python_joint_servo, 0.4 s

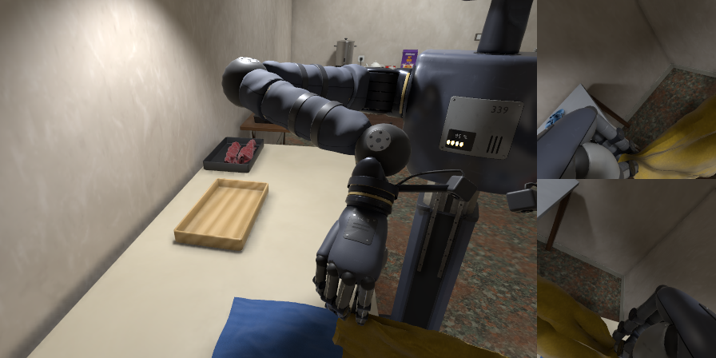R joints 100 39 -104 115 53 -71 84, 554 -114 1064, 6 0 -100, 100 1 6, 0, tips 15 38 123, 23 48 125, 2 47 125, -13 47 122, -27 49 109. L joints 64 36 -61 115 38 -94 64, 553 119 1064, 6 0 -100, -100 -1 -6, 0, tips 14 -40 124, 23 -51 126, 4 -50 125, -13 -47 122, -28 -49 109. Torso joints 763. Base. Camera 871 -68 1409, -78 -44 -44, -49 87 -1
right.servo_j([1.748, 0.686, -1.819, 2.002, 0.921, -1.244, 1.468])
right.gripper.move(0.000)
right.move_thumb(0.015, 0.038, 0.123)
right.move_index(0.023, 0.048, 0.125)
right.move_middle(0.002, 0.047, 0.125)
right.move_ring(-0.013, 0.047, 0.122)
right.move_little(-0.027, 0.049, 0.109)
left.servo_j([1.123, 0.627, -1.071, 2.009, 0.655, -1.638, 1.111])
left.gripper.move(0.000)
left.move_thumb(0.014, -0.040, 0.124)
left.move_index(0.023, -0.051, 0.126)
left.move_middle(0.004, -0.050, 0.125)
left.move_ring(-0.013, -0.047, 0.122)
left.move_little(-0.028, -0.049, 0.109)
torso.move(0.763)
base.move(0.000, 0.000, 0.000)

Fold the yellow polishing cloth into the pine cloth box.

right.servo_j([1.749, 0.686, -1.819, 2.003, 0.922, -1.248, 1.472])
right.move_thumb(0.019, 0.063, 0.112)
right.move_index(0.019, 0.032, 0.118)
right.move_middle(0.005, 0.039, 0.121)
right.move_ring(-0.013, 0.048, 0.122)
right.move_little(-0.028, 0.049, 0.109)
left.servo_j([1.125, 0.625, -1.071, 2.008, 0.655, -1.639, 1.110])
left.move_thumb(0.019, -0.069, 0.110)
left.move_index(0.019, -0.034, 0.118)
left.move_middle(0.005, -0.042, 0.121)
left.move_ring(-0.013, -0.048, 0.122)
base.move(0.004, -0.001, -0.243)
